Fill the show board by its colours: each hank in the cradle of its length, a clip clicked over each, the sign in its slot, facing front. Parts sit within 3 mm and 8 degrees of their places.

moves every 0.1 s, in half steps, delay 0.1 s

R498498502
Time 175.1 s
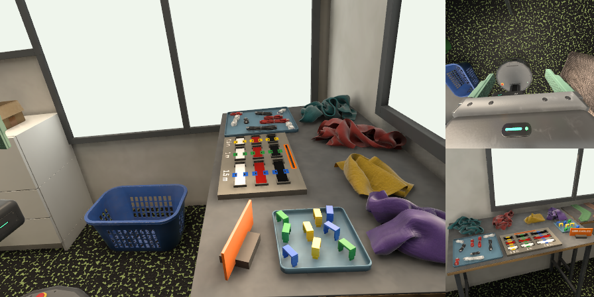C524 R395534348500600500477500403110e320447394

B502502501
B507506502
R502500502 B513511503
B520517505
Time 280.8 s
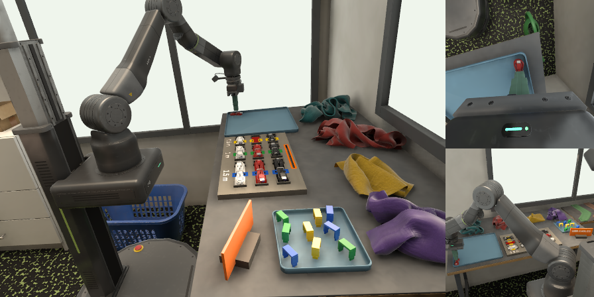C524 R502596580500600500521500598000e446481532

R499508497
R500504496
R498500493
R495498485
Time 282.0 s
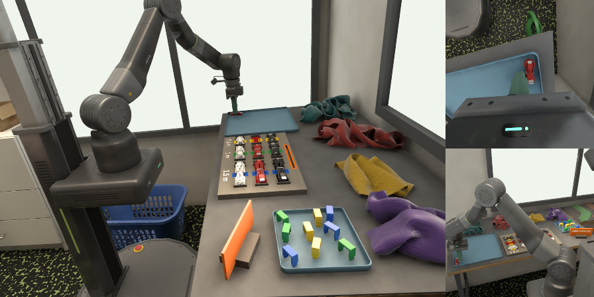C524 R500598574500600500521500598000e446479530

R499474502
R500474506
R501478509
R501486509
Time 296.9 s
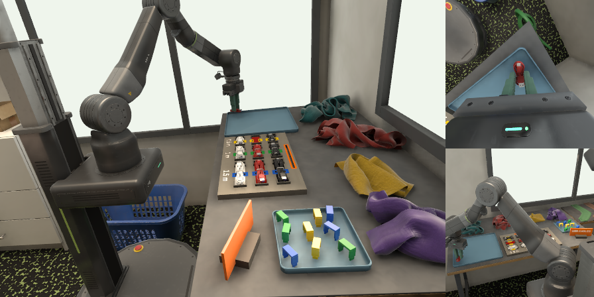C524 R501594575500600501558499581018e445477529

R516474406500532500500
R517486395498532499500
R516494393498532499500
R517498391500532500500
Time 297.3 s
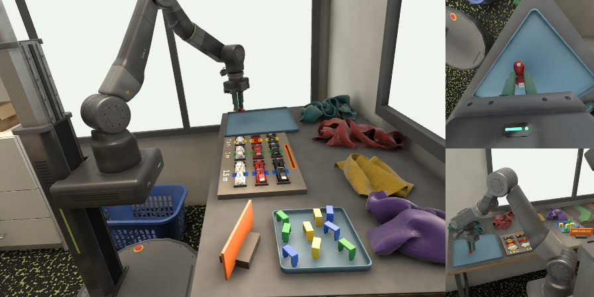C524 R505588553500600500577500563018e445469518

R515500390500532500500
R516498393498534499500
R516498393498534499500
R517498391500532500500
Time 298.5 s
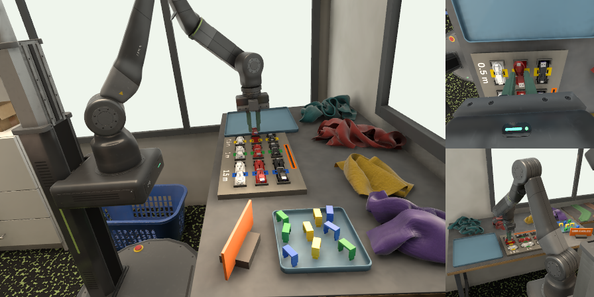C524 R515591492500600500600500498018e453462488

hold
R499498497
hold
hold
R498506499
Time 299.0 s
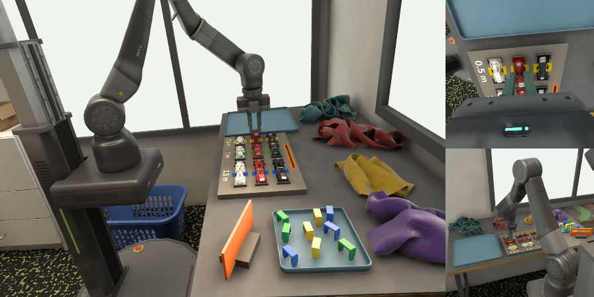C524 R515591490500600500600500495018e454463487

R498512499
R498514499
R498514499
R498512499
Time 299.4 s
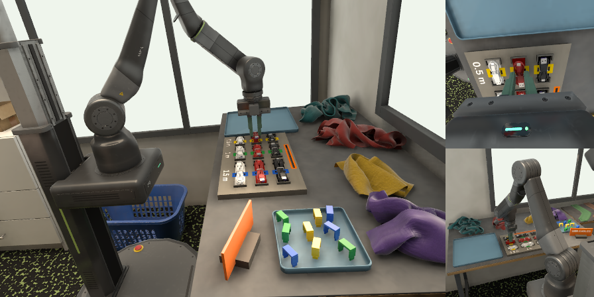C524 R516594490500600500600500495018e456464487

R498510499
R498508499
R498508499500500500512
hold
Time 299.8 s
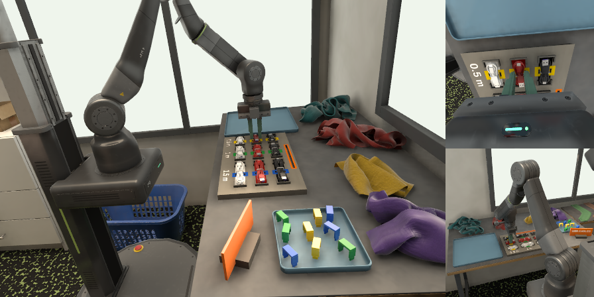C524 R516596490500600500600500495018e458465488

R498502499
hold
hold
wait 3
R498484499
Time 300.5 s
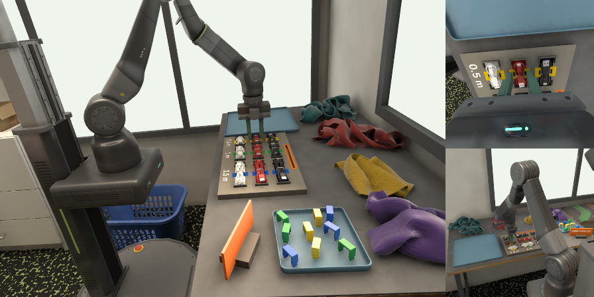C524 R516597490500600500600500495030e458466488

R500470496500504500500
R502460482501512498500
R507456464500520500500
R513464441500530500500
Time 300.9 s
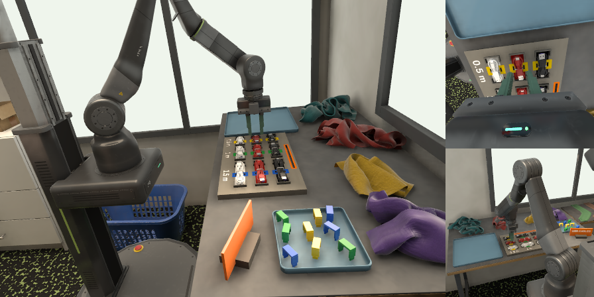C524 R516591487500600500599500489030e455463486

R518480421500536500509
R520492411500538500500
R520498410500538500500
R520500410500538500500
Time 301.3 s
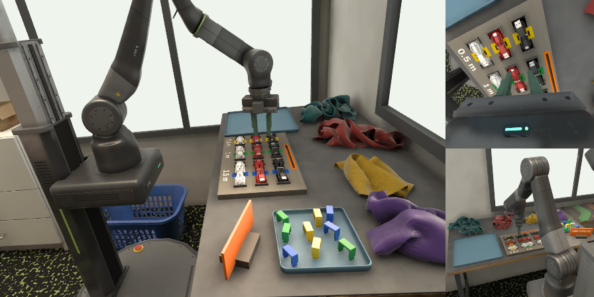C524 R521587470500600500593500462039e455462478

R521498410498538499500
R520498411498538499500
R522498412500538500500
R522500410500538500500
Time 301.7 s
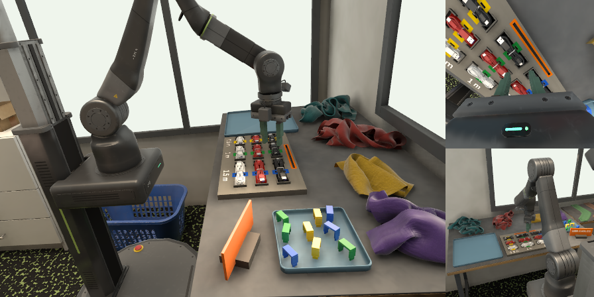C524 R525587450500600500578500437039e459464468

R521500410498538499500
R520498411498538499500
R520498411500538500500
R522498412500538500500
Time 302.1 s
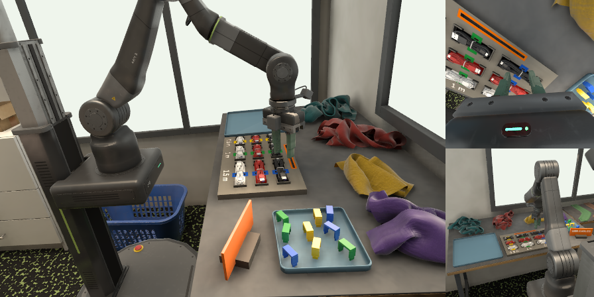C524 R530587433500600500559500419039e464468458

R522500412498538499500
R520500411498536499500
R522498412498536499500
R522498412500538500500
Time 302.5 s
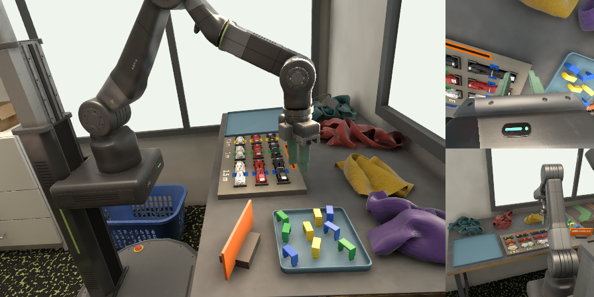C524 R535587413500600500533500406039e469474448

R521498414500538500500
R518500415498538499500
R518500421498538499500
R517500432498536499500
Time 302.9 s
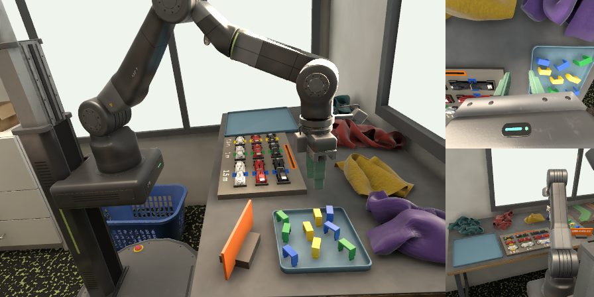C524 R540587391500600500500500400039e473482437

R513502443501532498500
R509502459501526498500
R506500472498518499500
R503498486498510499500
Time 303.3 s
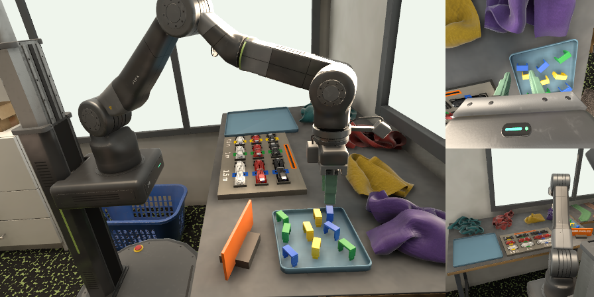C524 R543588379500600501478501402039e476489430

hold
R498498499500502500500
hold
hold
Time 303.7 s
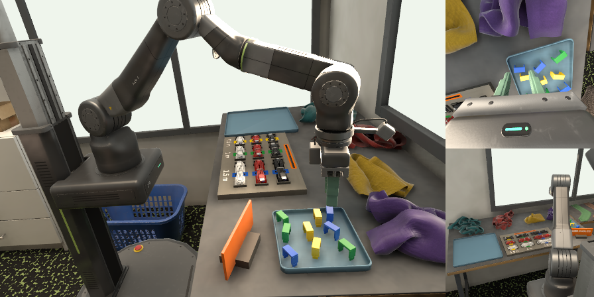C524 R544588378500600500474500403039e476490429

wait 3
R498498506
hold
hold
R499498502
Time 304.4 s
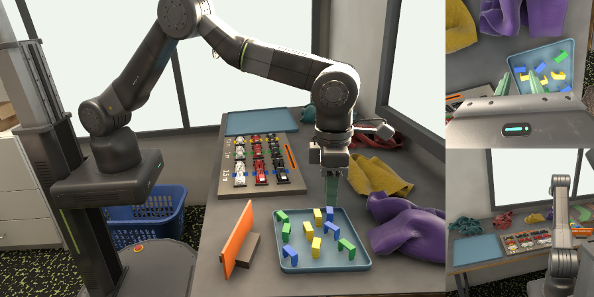C524 R544588378500600500474500403039e476490429

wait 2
R497504501
R497512501
R497522501
R497528501
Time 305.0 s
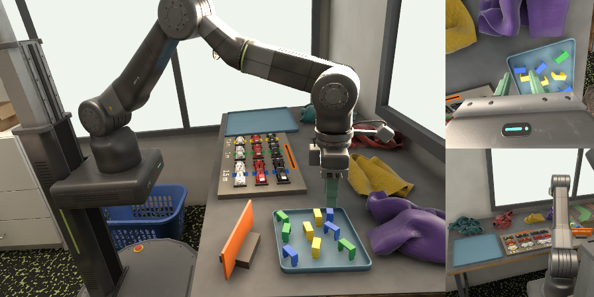C524 R544589378500600500474500403039e477491429

R497530501
R499526502500500500461
R499516502
R499506502
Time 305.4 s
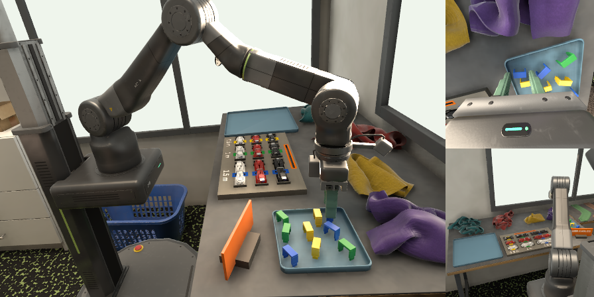C524 R544596378500600500474500403039e479494428

hold
hold
hold
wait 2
R497484501
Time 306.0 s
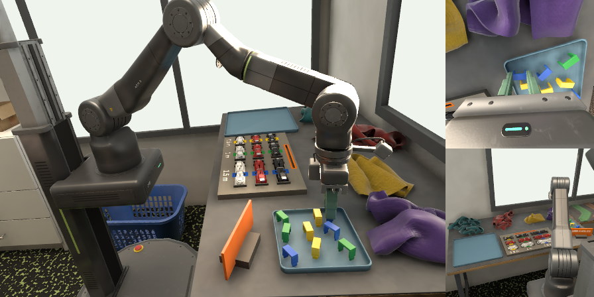C524 R544597378500600500474500403028e479494428

R497468503498502499500
R495452507498506499500
R495448513500510500500
R490458526500520500500
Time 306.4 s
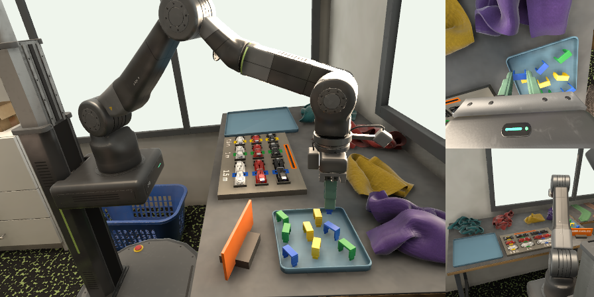C524 R543589379500600500471500404028e477491429

R485474539500530500500
R484486549500534500500
R483494553500536500500
R483498553500536500500
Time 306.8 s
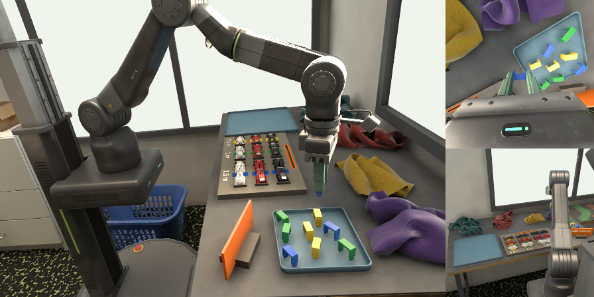C524 R541585387500600500450500413028e473484434

R483498553500536500500
R480498554500538500500
R480498554501536498500
R481498553501536498500
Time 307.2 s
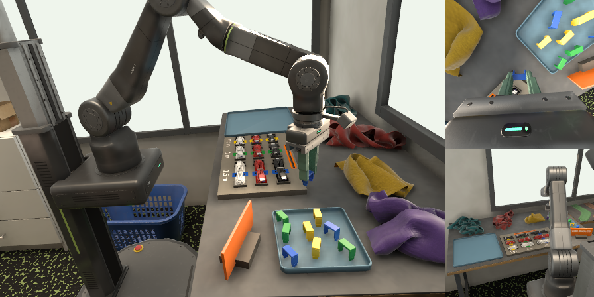C524 R537585398500600499430499428028e470478440

R482498555502536501500
R482498555502536501500
R483498553500536500500
R481498553500536500500
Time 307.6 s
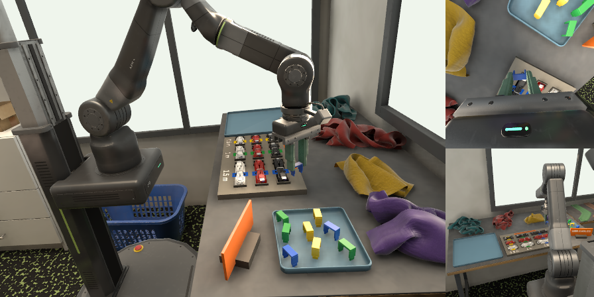C524 R533585409500600500413500450028e467473447

R481498553500536500500
R481500551500536500500
R484502549500536500500
R486504544500534500500
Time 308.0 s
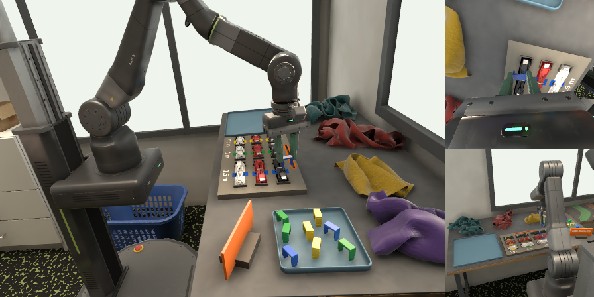C524 R529585422500600500402500480028e464469453

R487506536500532500500
R490504526502526501500
R494504517503518499500
R495502509501510498500
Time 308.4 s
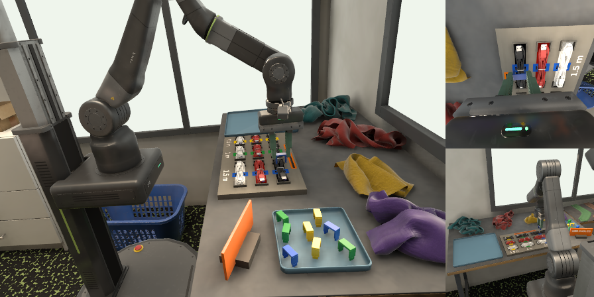C524 R527586429499600500400499500028e463467457

R496500505
hold
hold
hold
hold
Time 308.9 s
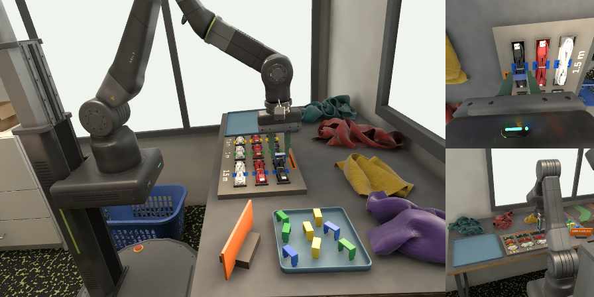C524 R527587430500600500400500505028e462467457

hold
R498500499
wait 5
R498498499500502500500
hold
hold
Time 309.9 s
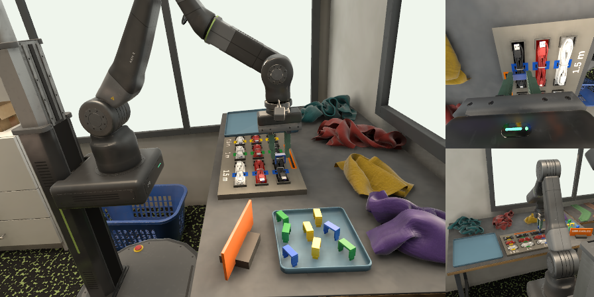C524 R527587430500600500400500505028e462467457

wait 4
R497508501
R497518501
R499524502
R499522502
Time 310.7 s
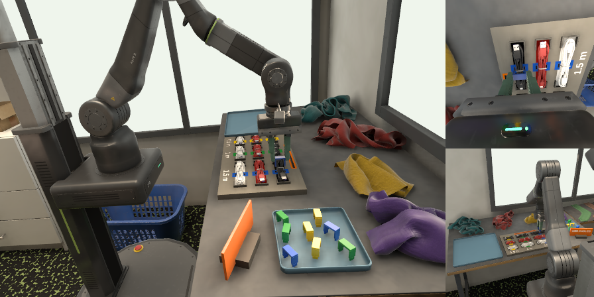C524 R527590430500600500400500505028e464468457

R497518501
R498514499
R500512500
R499508502
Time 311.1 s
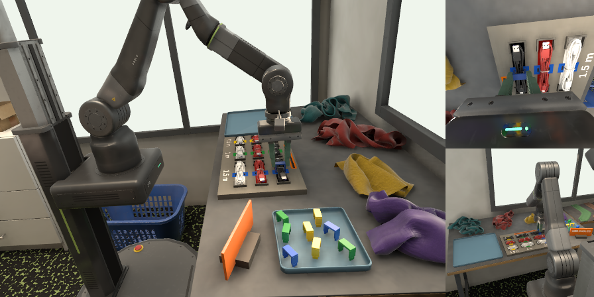C524 R527594430500600500400500505028e466470456

R497504501
hold
hold
hold
R497508501
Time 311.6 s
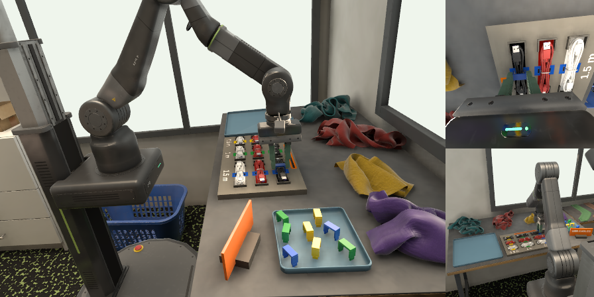C524 R527595430500600500400500505028e467471456

R497516501
R497522501
R497530501
R497532501
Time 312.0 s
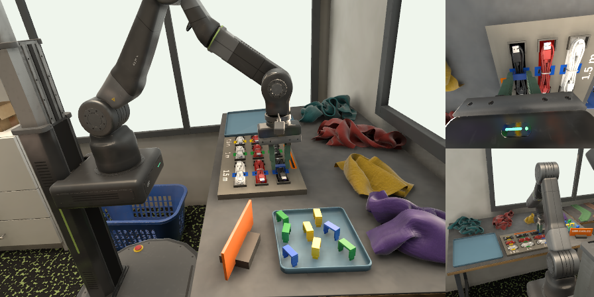C524 R527596430501600500400501505028e467471456

R497530501
hold
hold
R497520501
R497512501
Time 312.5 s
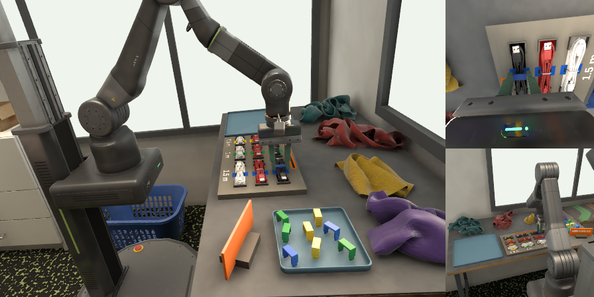C524 R527596430501600500400501505028e468471456

R497504501
R497500501
R497498501
R497496501
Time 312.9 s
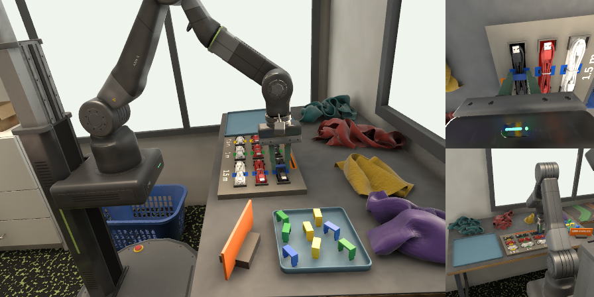C524 R527596430500600500400500506028e467471456

hold
hold
R497496501499500502511
hold
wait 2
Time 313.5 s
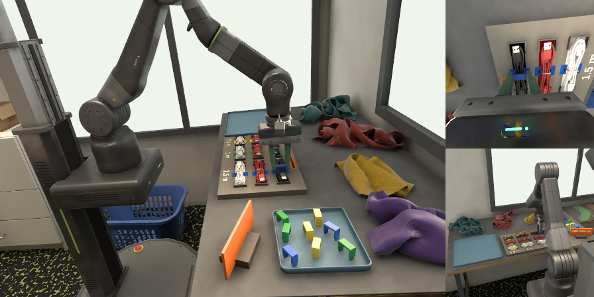C524 R527596430500600500400500506028e467471456

hold
hold
R500494500
R498480499
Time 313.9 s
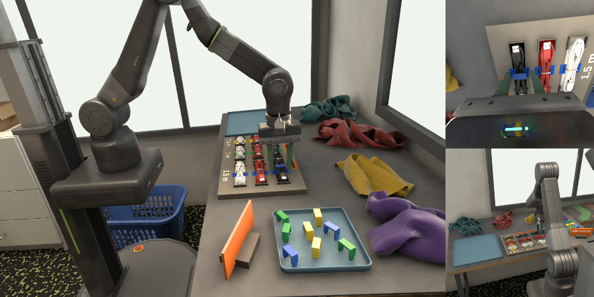C524 R527595430500600500400500506039e467471456

R499468491501504498500
R504462478501512498500
R508466456500520500500
R513480430500528500500
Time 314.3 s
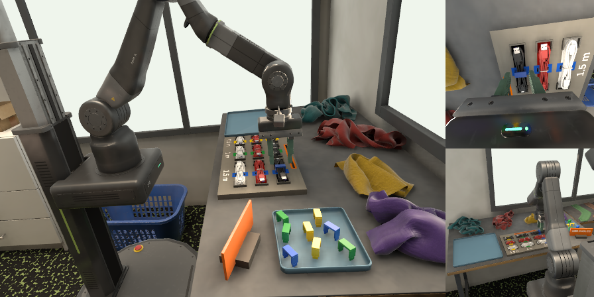C524 R527590428500600500400500510039e464469456

R517492413500534500500
R518496404500534500500
R519498403500534500500
R519498403500534500500
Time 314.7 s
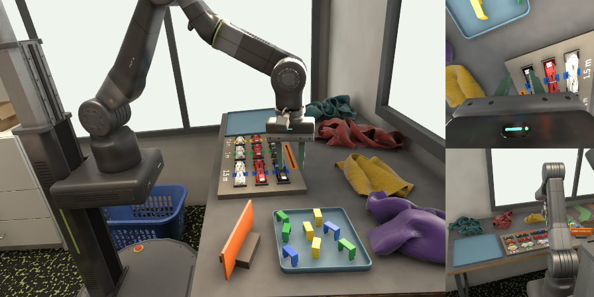C524 R530587412500600500405500530039e466472446

R518500404498534499500
R518498404498534499500
R518498404500534500500
R518500404500534500500
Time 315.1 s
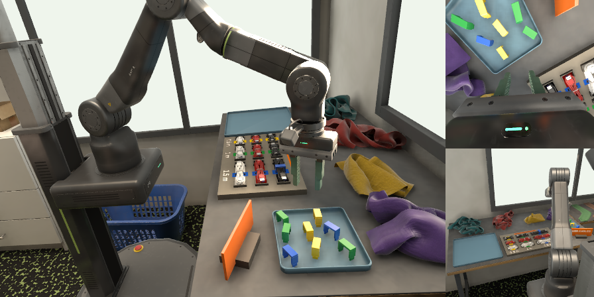C524 R535587388500600500418500557039e471481435

R519500407498534499500
R518500411498534499500
R514500420498534499500
R512502432498532499500
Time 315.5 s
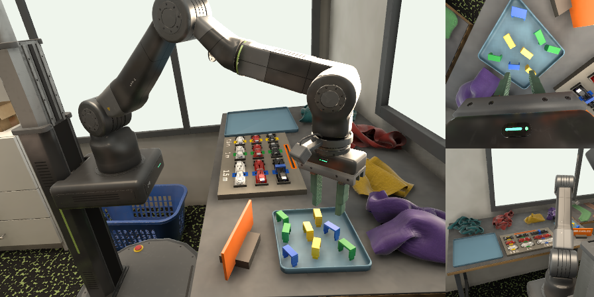C524 R540587367500600501435499576039e475493423

R511500447498526499500
R507500462500520500500
R504500478500512500500
R502500490498506499500
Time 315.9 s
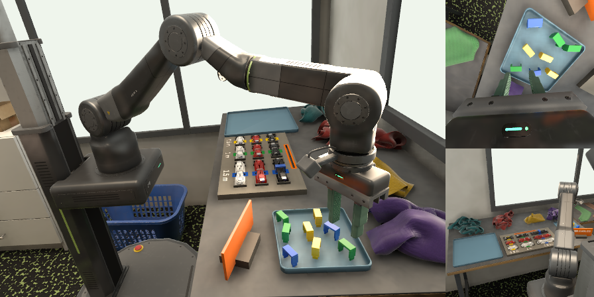C524 R542588355500600500451500587039e478504415

hold
hold
hold
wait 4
R497504503500502500500
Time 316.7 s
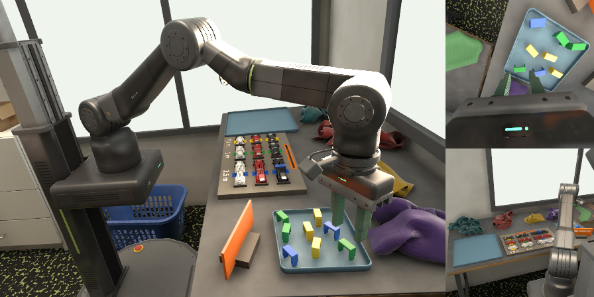C524 R543588352500600500455500589039e478505414

R497512501
R499522502500502500500
R499528502500504500500
R499530502
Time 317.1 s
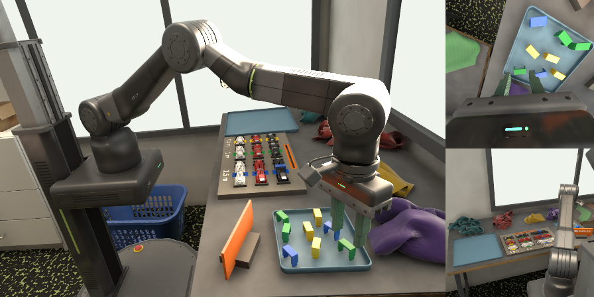C524 R543591352500600500456500590039e479506414

R497526501501500498461
R497516501
hold
R499500502
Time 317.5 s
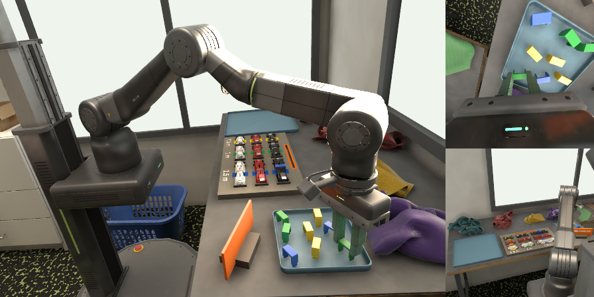C524 R543597352500600500457500590029e479508413

hold
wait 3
R499484504
R499468504
R497452509498496499500
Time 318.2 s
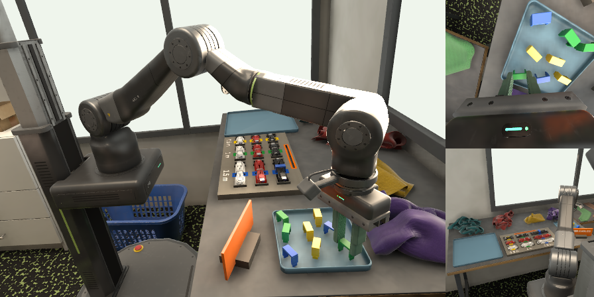C524 R543597352500600500457500590028e479508414

R494446521500492500500
R493456549500486500500
R489474575499478502500
R487486593499474502500
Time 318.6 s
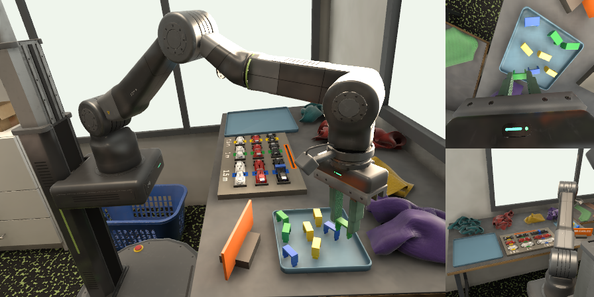C524 R542586357500600500452500587028e477499418

R484494601500474500500
R485496603500474500500
R485496603500474500500
R485498603502474501500
